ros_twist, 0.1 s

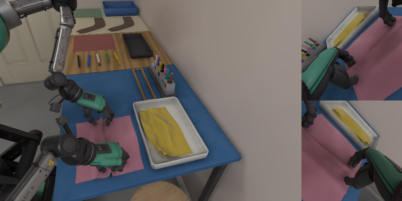R 441 -117 796, 3 2 -100, 94 33 4, 34, tips 15 21 125, 24 71 126, 6 71 125, -10 40 66, -21 39 60. L 405 75 797, 11 0 -99, -99 9 -11, 33, tips 14 -23 124, 24 -71 125, 6 -72 125, -10 -40 66, -22 -40 59. Base. Camera 478 -461 1349, 16 75 -64, 98 -17 5

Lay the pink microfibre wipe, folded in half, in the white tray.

right_twist: {linear: {x: 0.000, y: 0.000, z: 0.000}, angular: {x: 0.00, y: 0.00, z: 0.00}}
right_gripper: {position: 0.042}
right_thumb: {thumb_x: 0.000, thumb_y: 0.000, thumb_z: 0.000}
right_index: {index_x: 0.000, index_y: 0.000, index_z: 0.000}
right_middle: {middle_x: 0.000, middle_y: 0.000, middle_z: 0.000}
right_ring: {ring_x: 0.000, ring_y: 0.000, ring_z: 0.000}
right_little: {little_x: 0.000, little_y: 0.000, little_z: 0.000}
left_twist: {linear: {x: 0.000, y: 0.000, z: 0.000}, angular: {x: 0.00, y: 0.00, z: 0.00}}
left_gripper: {position: 0.034}
left_thumb: {thumb_x: 0.000, thumb_y: 0.000, thumb_z: 0.000}
left_index: {index_x: 0.000, index_y: 0.000, index_z: 0.000}
left_middle: {middle_x: 0.000, middle_y: 0.000, middle_z: 0.000}
left_ring: {ring_x: 0.000, ring_y: 0.000, ring_z: 0.000}
left_little: {little_x: 0.000, little_y: 0.000, little_z: 0.000}
cmd_vel: {linear: {x: 0.000, y: 0.000}, angular: {z: 0.00}}
